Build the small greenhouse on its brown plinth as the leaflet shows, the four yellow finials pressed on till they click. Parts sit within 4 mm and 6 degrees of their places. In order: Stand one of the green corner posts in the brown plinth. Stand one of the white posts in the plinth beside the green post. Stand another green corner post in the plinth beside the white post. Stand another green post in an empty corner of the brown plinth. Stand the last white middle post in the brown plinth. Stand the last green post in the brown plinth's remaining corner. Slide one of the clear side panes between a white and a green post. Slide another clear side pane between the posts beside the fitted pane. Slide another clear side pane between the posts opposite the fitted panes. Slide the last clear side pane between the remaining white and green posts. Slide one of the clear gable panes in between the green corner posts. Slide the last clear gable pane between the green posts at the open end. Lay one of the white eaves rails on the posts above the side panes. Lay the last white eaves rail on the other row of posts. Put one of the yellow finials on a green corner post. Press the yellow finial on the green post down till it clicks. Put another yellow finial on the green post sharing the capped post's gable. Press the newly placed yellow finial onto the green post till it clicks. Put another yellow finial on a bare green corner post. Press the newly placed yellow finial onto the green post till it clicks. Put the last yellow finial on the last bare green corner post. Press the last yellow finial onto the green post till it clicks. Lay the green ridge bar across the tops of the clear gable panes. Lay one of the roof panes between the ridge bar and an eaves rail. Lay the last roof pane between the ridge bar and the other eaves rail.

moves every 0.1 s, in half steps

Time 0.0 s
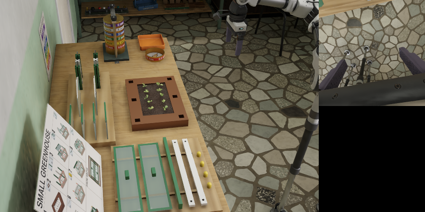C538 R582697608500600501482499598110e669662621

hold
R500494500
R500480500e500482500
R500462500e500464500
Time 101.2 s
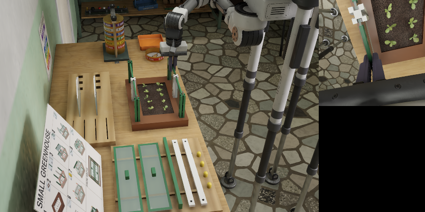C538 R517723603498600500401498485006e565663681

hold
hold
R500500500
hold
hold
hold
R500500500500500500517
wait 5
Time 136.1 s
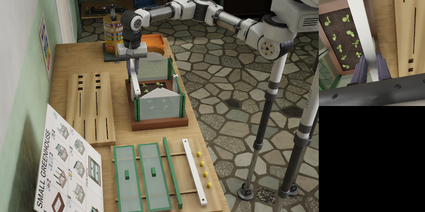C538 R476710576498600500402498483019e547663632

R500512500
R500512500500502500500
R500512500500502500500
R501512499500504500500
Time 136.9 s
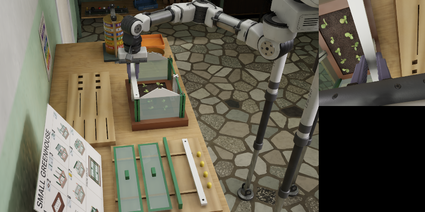C538 R476714576498600500401499486019e547666632

R500512500
R500510500
R500510500
R500500500
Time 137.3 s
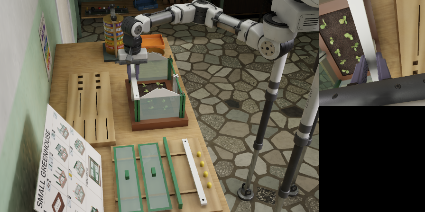C538 R476715575498600500401498486019e547667632

hold
hold
hold
hold
hold
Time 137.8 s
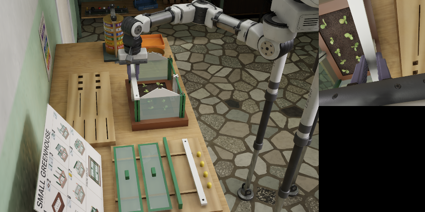C538 R476715575498600500401499486019e547667632

R499486501
R500472500
R500462500500496500500
R500468500500494500500
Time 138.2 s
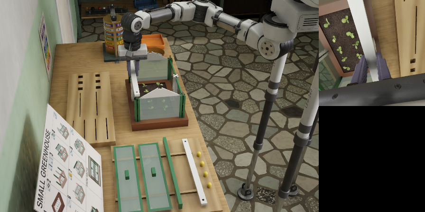C538 R476710576498600500401499484019e547665632

R500480500
R500492500500498500500
hold
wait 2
R500502500
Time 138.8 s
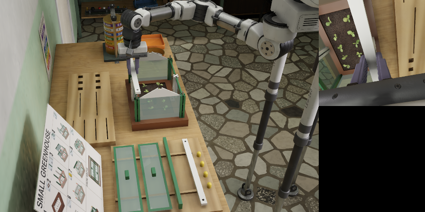C538 R476708576498600500402499483019e547664632

R500506500
R500512500500502500500
R500512500
R500512500500502500500
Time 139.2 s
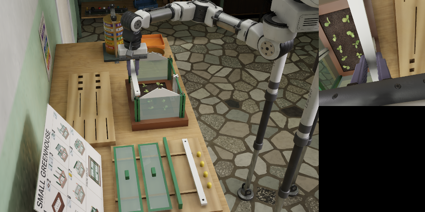C538 R476710576499600500401499484019e547665632

R500512500500502500500
R500512500
R500512500500502500500
R500512500e501500501
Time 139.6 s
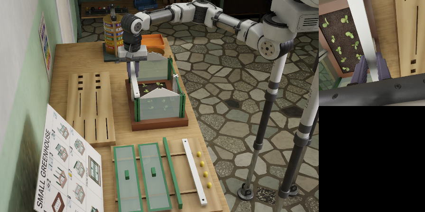C538 R476713576498600500401499485019e547666632

R500512500
R500512500
R500512500
R500512500
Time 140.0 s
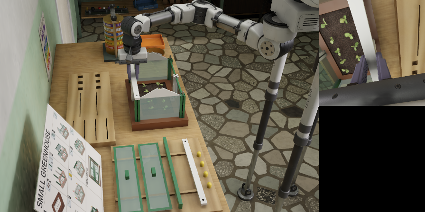C538 R476715576499600500401499485019e547667632

R500510500
hold
R500500500
hold
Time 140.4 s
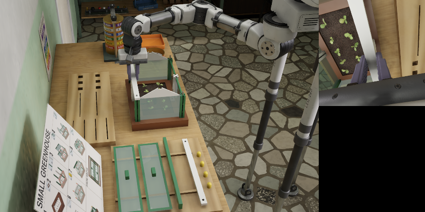C538 R476715576498600500401498485019e547667632

hold
hold
hold
hold
R497486500
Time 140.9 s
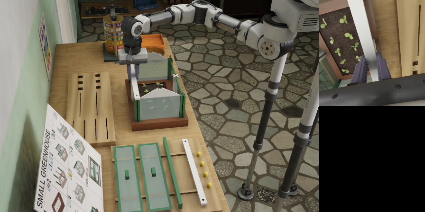C538 R476715576499600500401499485019e547667632

R497472500
R500462500500498500500
R503468500500494500500
R501480499
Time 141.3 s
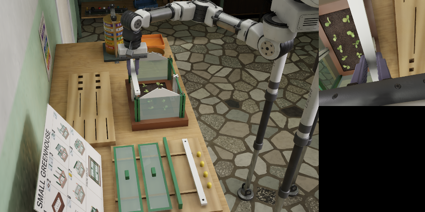C538 R476709576498600500402498483019e547665632

hold
R500498500
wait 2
R500502500
R500508500
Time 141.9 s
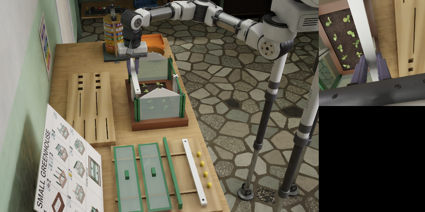C538 R476709576498600500402498482019e547664631

R500512500500502500500
R500512500
R500512500500502500500
R501512501500502500500
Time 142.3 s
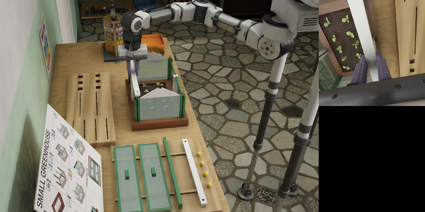C538 R476711576498600501401499484019e547666632

R501512501500504500500
R500512500
R500514500e500498500
R500516500
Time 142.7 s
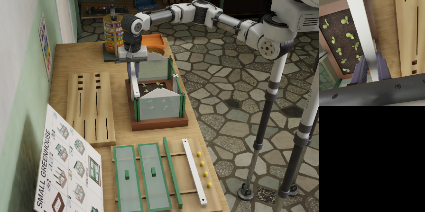C538 R476713575498600499401498485019e547667632

R501514501
R501514501
R499518501
R499500501501500499500
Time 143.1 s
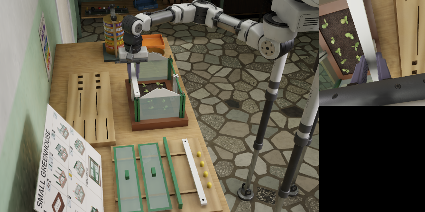C538 R476714576498600499401498485019e547667632

hold
hold
hold
hold
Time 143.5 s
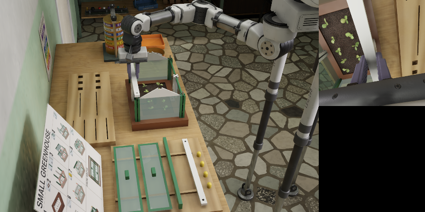C538 R476714576499600500401499485019e547667632

hold
R500488500501496499500
R500474500503494500500
R499468499
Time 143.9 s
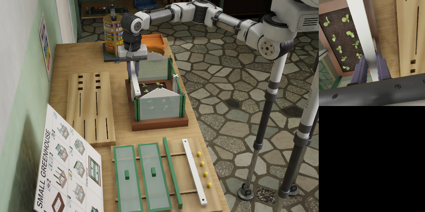C538 R476711576499600501402499483019e547666632

R499474499
R499484499
hold
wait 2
R500502500
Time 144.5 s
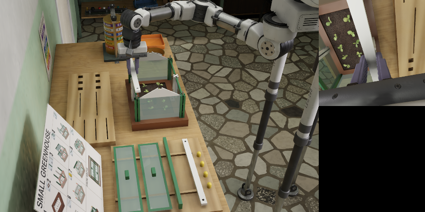C538 R476708575499600501402499483019e546664631

R499508501
R499512501
R500512500500502500500
R500512500
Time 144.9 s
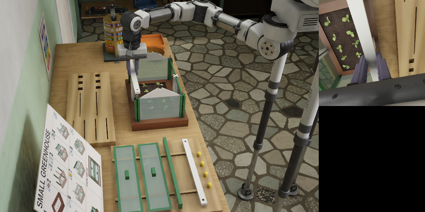C538 R476710576499600501401499483019e546665631

R500512500
R499514499497502500500
R499516499e504504504
R500516500
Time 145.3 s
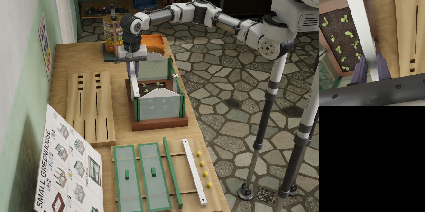C538 R476712576498600502401499484019e546666631

R500514500
R500512500
R499514499
R499516499
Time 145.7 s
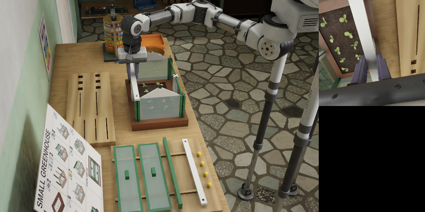C538 R476714576498600502401499484019e546666631

R500500500500500500500
R500500500499500499500
R499500501
hold
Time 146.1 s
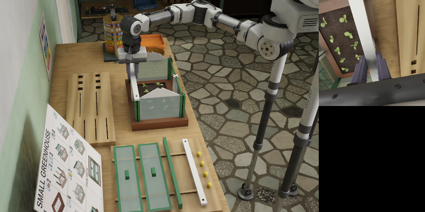C538 R476714576499600501401499484019e546666631

hold
hold
R501488499497498500500
R501476499497496500500
R500470500
